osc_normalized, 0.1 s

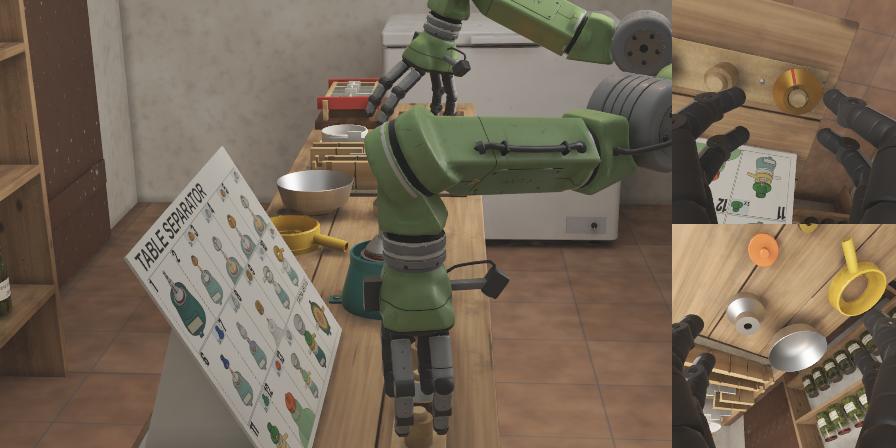R 542 -277 204, 34 -6 -94, 73 65 22, 126, tips 18 -71 146, 18 71 147, -18 71 147, -18 -71 147. L 507 536 98, 0 -1 -100, -18 98 -1, 61, tips 19 38 146, 18 -38 146, -18 -38 146, -18 38 146. Base. Camera 476 1462 594, 11 -94 -32, -99 -10 -3

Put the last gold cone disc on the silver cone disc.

[0.000, 0.000, 0.000, 0.000, 0.000, 0.000, -1.00, 0.000, 0.000, 0.000, 0.000, 0.000, 0.000, 0.000, 0.000, 0.000, 0.000, 0.000, 0.000, -0.003, 0.026, -0.007, 0.004, 0.004, 0.013, 0.01, 0.000, 0.000, 0.000, 0.000, 0.000, 0.000, 0.000, 0.000, 0.000, 0.000, 0.000, 0.000, 0.000, 0.000, 0.000]
